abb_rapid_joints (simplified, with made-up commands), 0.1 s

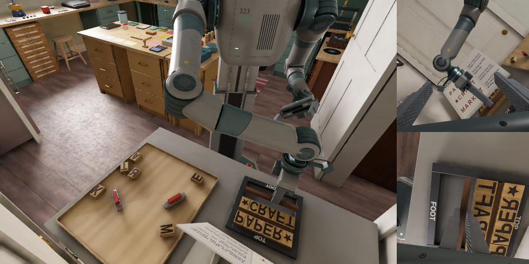R joints 73 7 -97 82 -106 79 13, 584 54 900, 0 0 -100, 90 -43 0, 13. L joints -42 14 -4 137 111 -21 36, 360 129 1059, 83 -54 15, -32 -67 -67, 128. Torso joints 848. Base. Camera 968 -223 1530, -75 1 -66, 0 100 2
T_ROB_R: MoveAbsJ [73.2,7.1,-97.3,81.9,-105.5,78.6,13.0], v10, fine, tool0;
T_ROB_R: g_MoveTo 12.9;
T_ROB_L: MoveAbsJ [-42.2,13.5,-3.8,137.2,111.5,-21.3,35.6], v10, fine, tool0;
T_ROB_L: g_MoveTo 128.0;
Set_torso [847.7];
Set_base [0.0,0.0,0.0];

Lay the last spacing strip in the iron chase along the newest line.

T_ROB_R: MoveAbsJ [72.9,6.3,-97.9,80.5,-105.6,79.1,12.7], v60, fine, tool0;
T_ROB_R: g_MoveTo 7.8;
T_ROB_L: MoveAbsJ [-42.2,13.6,-3.8,137.3,111.4,-21.2,35.7], v10, fine, tool0;
